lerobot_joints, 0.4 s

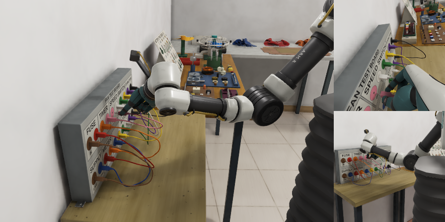R joints 30 12 78 -35 -89 134, 558 -464 174, 65 -30 -70, -55 -81 -17, 1, tips 15 35 125, 16 58 127, 7 44 67, -10 42 59, -22 41 54. Torso joints 396. Base. Camera 752 303 532, -37 -83 -42, -91 41 0
{"j1.pos": 30.0, "j2.pos": 11.9, "j3.pos": 77.7, "j4.pos": -35.1, "j5.pos": -88.9, "j6.pos": 134.0, "grip.pos": 1, "thumb_x.pos": 14.8, "thumb_y.pos": 35.1, "thumb_z.pos": 125.0, "index_x.pos": 15.7, "index_y.pos": 57.8, "index_z.pos": 126.5, "middle_x.pos": 6.5, "middle_y.pos": 44.2, "middle_z.pos": 66.6, "ring_x.pos": -9.7, "ring_y.pos": 42.0, "ring_z.pos": 59.3, "little_x.pos": -21.6, "little_y.pos": 40.9, "little_z.pos": 53.8, "t1.pos": 396.1, "forward.pos": 0.0, "left.pos": 0.0, "turn_left.pos": 0.0}

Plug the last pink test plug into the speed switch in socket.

{"j1.pos": 32.0, "j2.pos": 12.1, "j3.pos": 74.1, "j4.pos": -35.0, "j5.pos": -87.8, "j6.pos": 134.8, "grip.pos": 0, "thumb_x.pos": 15.7, "thumb_y.pos": 42.7, "thumb_z.pos": 122.9, "index_x.pos": 16.8, "index_y.pos": 49.3, "index_z.pos": 124.0, "middle_x.pos": 6.5, "middle_y.pos": 45.0, "middle_z.pos": 66.2, "ring_x.pos": -9.8, "ring_y.pos": 42.0, "ring_z.pos": 59.3, "little_x.pos": -21.0, "little_y.pos": 40.9, "little_z.pos": 53.1, "t1.pos": 396.1, "forward.pos": -0.1, "left.pos": 0.0, "turn_left.pos": 0.0}
